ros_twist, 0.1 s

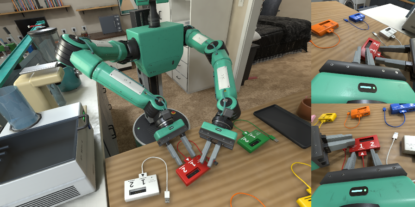R 763 -304 19, 85 4 -53, 3 -100 -1, 46. L 818 -265 33, 39 -84 -38, -91 -42 -1, 14. Camera 1013 -509 483, -73 35 -59, 48 87 -9

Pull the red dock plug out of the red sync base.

right_twist: {linear: {x: 0.008, y: -0.007, z: -0.009}, angular: {x: 0.00, y: 0.00, z: 0.00}}
right_gripper: {position: 0.047}
left_twist: {linear: {x: 0.000, y: 0.000, z: 0.000}, angular: {x: 0.00, y: 0.00, z: 0.00}}
left_gripper: {position: 0.014}
